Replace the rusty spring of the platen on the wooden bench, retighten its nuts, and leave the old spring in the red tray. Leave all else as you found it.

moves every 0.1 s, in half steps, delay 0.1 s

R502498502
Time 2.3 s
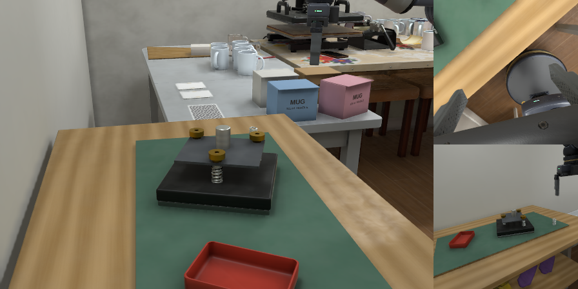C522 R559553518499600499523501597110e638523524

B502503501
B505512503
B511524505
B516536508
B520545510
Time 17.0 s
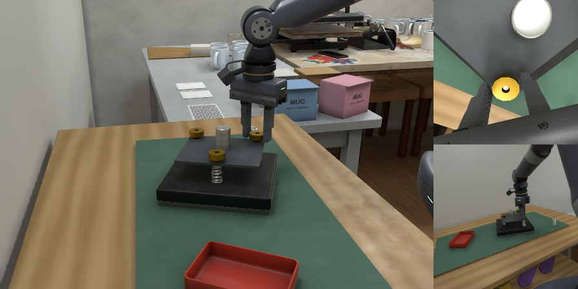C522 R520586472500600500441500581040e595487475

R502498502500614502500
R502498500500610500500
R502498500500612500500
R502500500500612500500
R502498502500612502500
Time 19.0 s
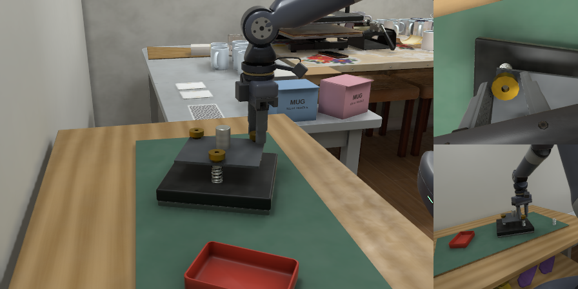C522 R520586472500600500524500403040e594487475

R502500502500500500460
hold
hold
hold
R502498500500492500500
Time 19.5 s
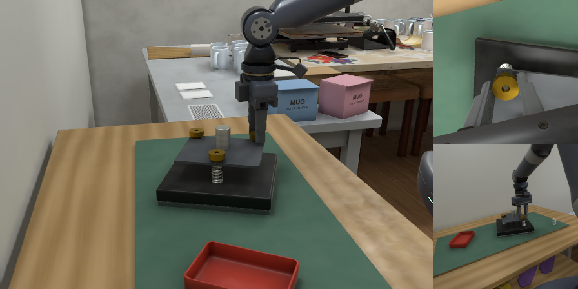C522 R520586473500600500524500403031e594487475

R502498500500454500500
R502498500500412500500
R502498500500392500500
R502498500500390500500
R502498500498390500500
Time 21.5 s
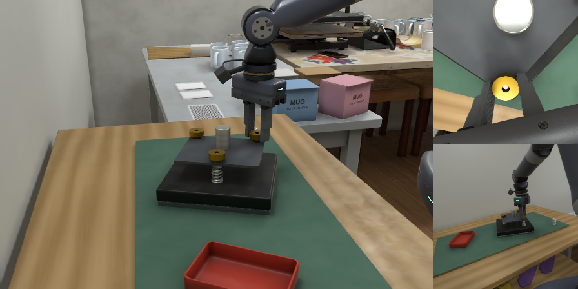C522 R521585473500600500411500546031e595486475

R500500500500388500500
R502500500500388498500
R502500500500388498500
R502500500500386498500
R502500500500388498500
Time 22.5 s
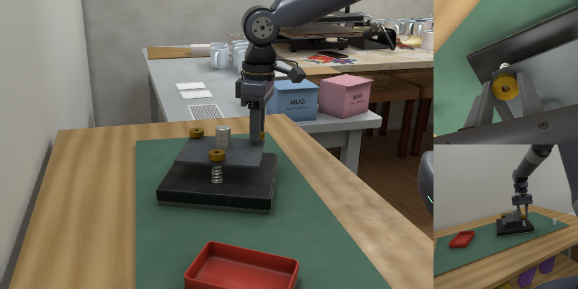C522 R520585473499600500480499402031e595486475

hold
hold
R502500500500500500510
R502500500500500500508
hold
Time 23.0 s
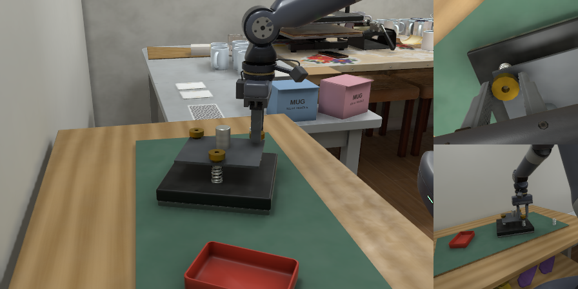C522 R520586472499600499482499402039e595486475

hold
R502500502502524500500
R502500502502570500500
R502498500500602500500
R502498500500608500500
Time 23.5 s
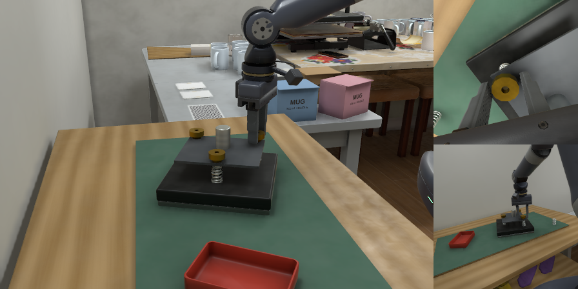C522 R520586472500600500442500419039e595486475

R502498502500612500500
R502498502500612502500
R502498500500612502500
R502500500500612500500
R502500500500612500500
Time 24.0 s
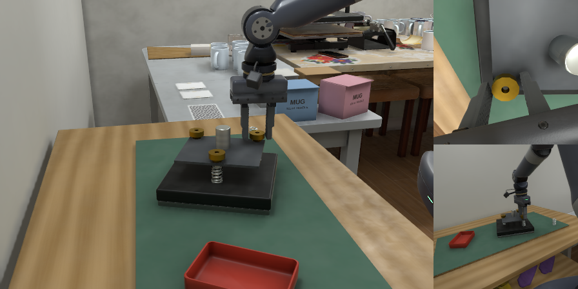C522 R520586472500600500400500509039e595487475

R502498502500614500500
R502498502500610500500
R502500502500612502500
R502500500502614502500
R504498500500612500500
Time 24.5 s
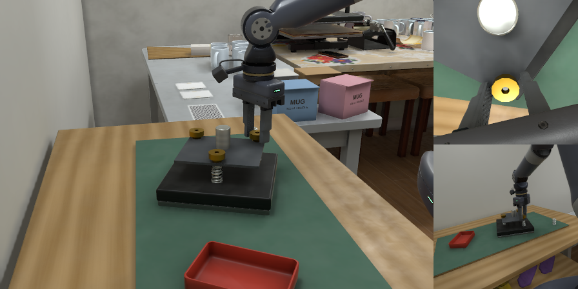C522 R520586473499600500460500592039e595486475

R502498500500610500500
R502498502500612500500
R502498500500612502500
R502498500500612502500
R502498500500610500500
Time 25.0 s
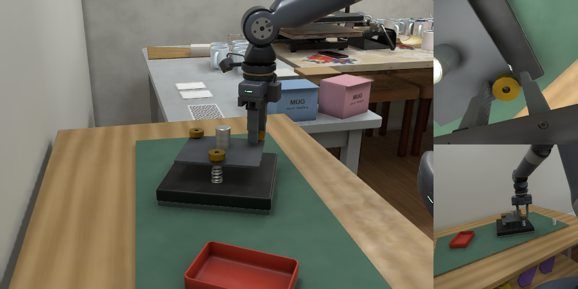C522 R520586472499600500559500581039e595486475

R502500502500610500500
R502500502500612500500
R502498502500614502500
R502498500502614502500
R502498500502610500500
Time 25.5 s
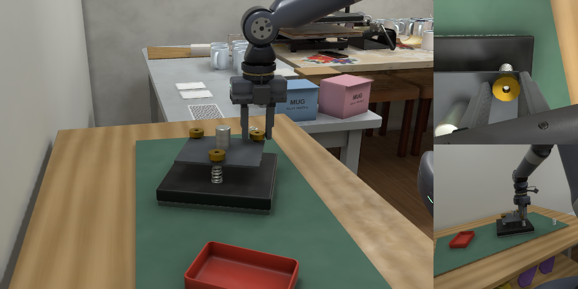C522 R520586473500600500599500489039e595486475

R502500500500608500500
R502500502500612502500
R502498502500610502500
R502498500500612502500
R502498500500586500500
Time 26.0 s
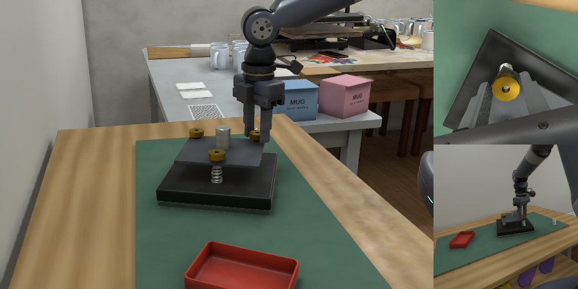C522 R520586472499600500541500409039e595486475

R502498500500540500500
hold
hold
R502498502500500500461
hold
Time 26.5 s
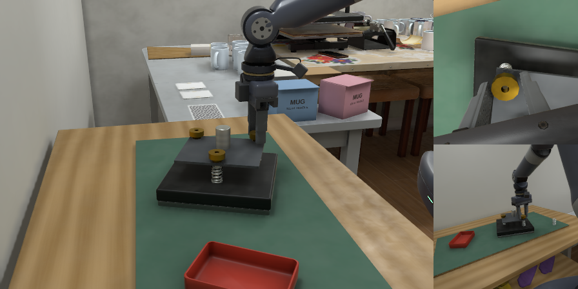C522 R520586472500600500524500403034e595487475

hold
hold
R502500500500492500500
R502500500500454500500
R502500500500412500500
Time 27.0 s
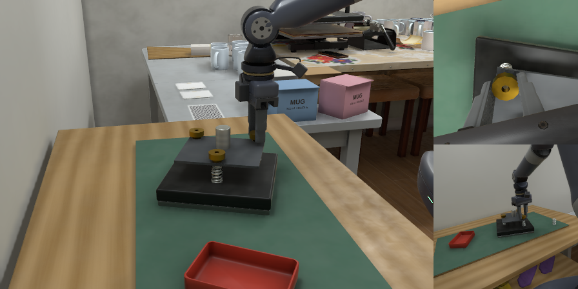C522 R520586472500600500538500407031e594487475

R502500500500394500500
R502500500500390500500
R502500502500386498500
R502500502500390498500
R502500502500390498500
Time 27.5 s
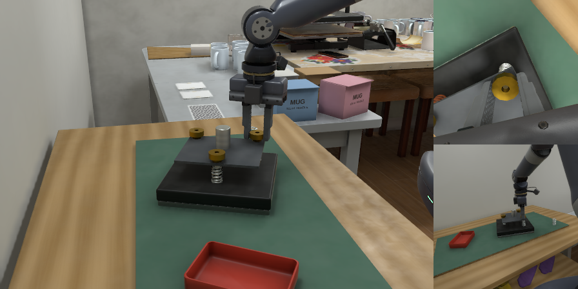C522 R520586472499600500599501485031e595486475

R502500502500390498500
R502500502500386498500
R502500502500390498500
R502500502500386498500
R500500502500386498500
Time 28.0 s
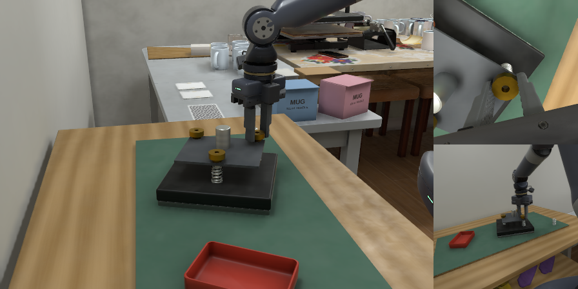C522 R521585472499600500563501578031e595486475

R500500502500390498500
R500500502502390498500
R500500500502388498500
R500500500502388498500
R500500500502388498500
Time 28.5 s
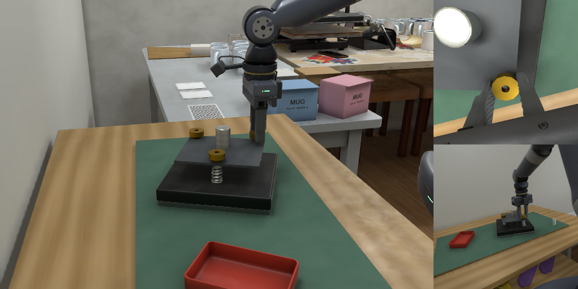C522 R521585473499600499464500593031e595486475

R500500500502388498500
R500500500502386500500
R500500500500388500500
R500502500500388500500
R500502500500390500500
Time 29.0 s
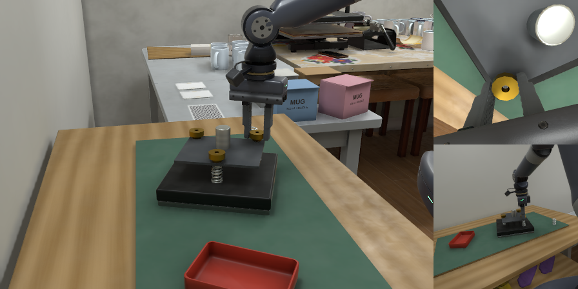C522 R521585473500600500401500516031e595486475

R500502498500390500500
R502502498500388500500
R502502498500388500500
R502502498500388498500
R502502500500390498500
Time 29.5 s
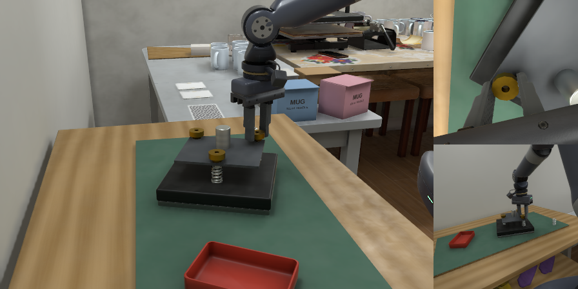C522 R520585473499600500437499422031e595486475

R502502500500396498500
R504498500500434498500
R504494500
hold
hold
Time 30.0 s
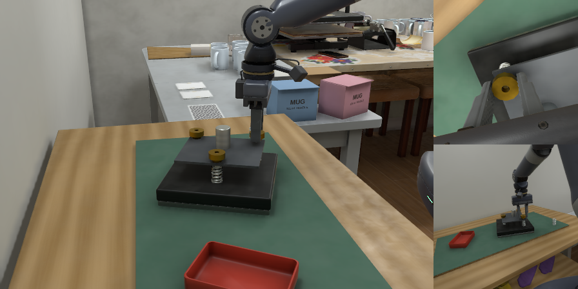C522 R520585473499600500481500402031e595486475

R504496500502500498510
R504500500502506500508
R502500500500546500500
R502500502500588500500
R502500502500608500500
